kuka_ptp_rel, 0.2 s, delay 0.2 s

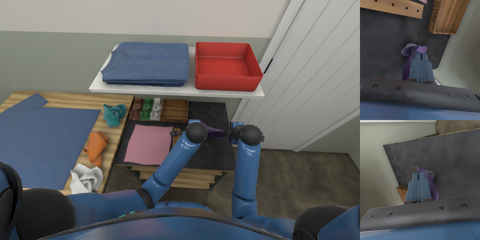R joints 3 -3 132 2 -96 -92, 491 -228 165, 56 0 -83, -83 -1 -56, 2. L joints -42 11 116 -23 -99 -58, 491 -40 173, 57 0 -82, 82 0 57, 2. Torso joints 619. Head 3 54. Camera 103 4 794, 58 3 -81, 5 -100 0

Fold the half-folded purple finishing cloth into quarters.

R: PTP_REL {A1 0.35, A2 0.93, A3 2.77, A4 0.40, A5 -1.65, A6 -0.07}
R: GRIP(4.5)
L: PTP_REL {A1 -0.68, A2 0.97, A3 2.12, A4 -1.67, A5 -1.46, A6 -1.21}
L: GRIP(0.0)
